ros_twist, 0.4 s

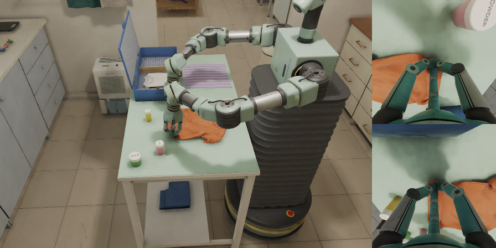R 609 -101 884, 7 0 -100, -86 50 -6, 0, tips 0 -4 148, 8 7 149, -6 4 148. L 609 121 884, 7 0 -100, 87 50 6, 0, tips 0 7 147, 4 -3 147, -9 -7 148. Base. Camera 589 1163 1855, -3 -75 -66, -100 5 -1

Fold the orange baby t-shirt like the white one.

right_twist: {linear: {x: 0.026, y: -0.004, z: -0.035}, angular: {x: -0.01, y: 0.05, z: 0.00}}
right_gripper: {position: 0.013}
right_thumb: {thumb_x: 0.000, thumb_y: 0.000, thumb_z: 0.000}
right_index: {index_x: 0.000, index_y: 0.000, index_z: 0.000}
right_middle: {middle_x: 0.000, middle_y: 0.000, middle_z: 0.000}
left_twist: {linear: {x: 0.024, y: 0.005, z: -0.036}, angular: {x: 0.01, y: 0.06, z: 0.00}}
left_gripper: {position: 0.008}
left_thumb: {thumb_x: 0.000, thumb_y: 0.000, thumb_z: 0.000}
left_index: {index_x: 0.000, index_y: 0.000, index_z: 0.000}
left_middle: {middle_x: 0.000, middle_y: 0.000, middle_z: 0.000}
cmd_vel: {linear: {x: 0.000, y: 0.000}, angular: {z: 0.000}}
